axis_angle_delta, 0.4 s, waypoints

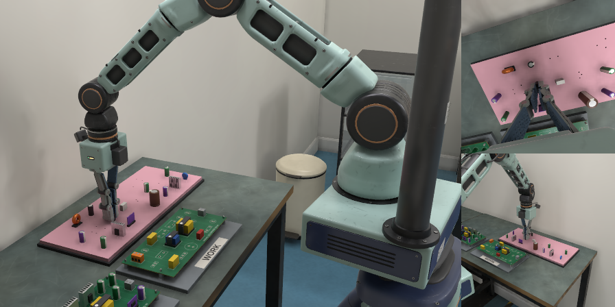R 584 151 24, 1 0 -100, 14 -99 0, 5. Base. Camera -236 931 630, 49 -78 -39, -85 -53 0

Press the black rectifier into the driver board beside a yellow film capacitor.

position: 0.0 0.0 1.0; rotation: -0.02 -0.64 -0.77 0.2; gripper: 0.0
base: 0.0 0.0 0.0
